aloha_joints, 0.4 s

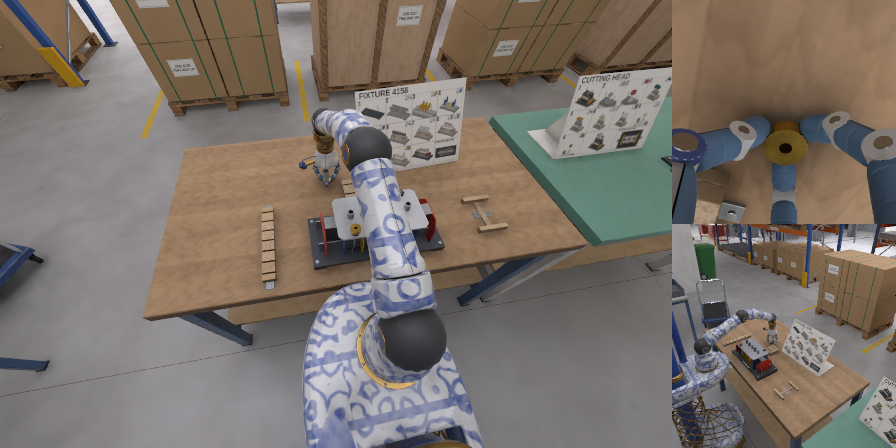R joints -1 62 9 57 -9 62 20, 671 53 15, 0 -1 -100, 98 -18 0, 25, tips 0 -19 146, 19 11 146, -18 10 146. Torso joints 523. Base. Camera 10 138 714, 54 -10 -83, -18 -98 0
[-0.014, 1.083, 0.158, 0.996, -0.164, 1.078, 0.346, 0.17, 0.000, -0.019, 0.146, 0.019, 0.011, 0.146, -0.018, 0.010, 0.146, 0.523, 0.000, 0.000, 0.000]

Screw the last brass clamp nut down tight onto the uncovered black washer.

[0.009, 1.007, 0.173, 1.057, -0.170, 1.094, 0.281, 0.07, 0.000, -0.009, 0.142, 0.006, 0.003, 0.140, -0.005, 0.003, 0.140, 0.523, 0.000, 0.000, 0.000]
